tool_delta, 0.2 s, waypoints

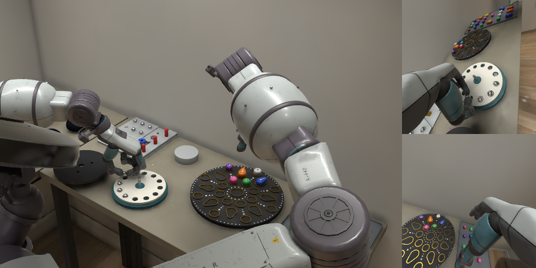R 173 683 1059, 0 100 0, 80 0 60, 119, tips 21 -14 152, 30 130 154, 6 130 155. L -214 928 1208, -7 100 -1, -99 -7 -15, 1, tips 24 -43 133, 27 -73 135, 9 -55 80. Camera 962, 1 54 84, 100 -2 0

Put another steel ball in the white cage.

R500500500 L500500507500500500499t500497499i501502498m500500500
